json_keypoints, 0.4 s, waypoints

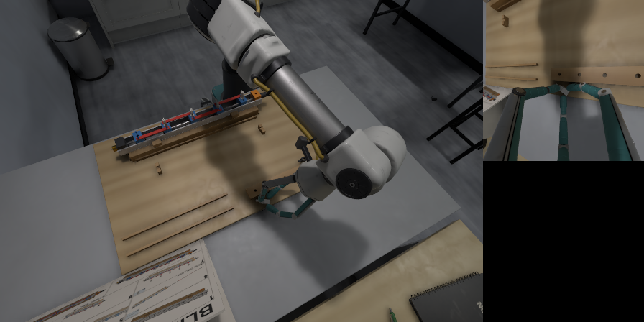R 696 -253 27, -25 -42 -87, 44 75 -49, 18, tips 0 -15 199, 13 7 200, -13 8 200. Base. Camera 850 -419 607, -43 23 -87, 43 90 3
{"arm": {"points": [725.8, -202.0, 132.0, 687.8, -266.8, 36.5, 704.6, -238.4, 18.1], "thumb": [0.0, -15.4, 199.4], "index": [13.2, 7.1, 199.5], "middle": [-13.4, 7.7, 199.5]}, "base": [0.0, 0.0, 0.000]}

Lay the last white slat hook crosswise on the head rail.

{"arm": {"points": [724.9, -203.1, 130.5, 688.3, -265.5, 33.5, 702.4, -241.6, 18.0], "thumb": [0.0, -10.4, 199.4], "index": [8.8, 4.7, 199.2], "middle": [-13.6, 7.3, 199.8]}, "base": [0.0, -0.1, 0.000]}
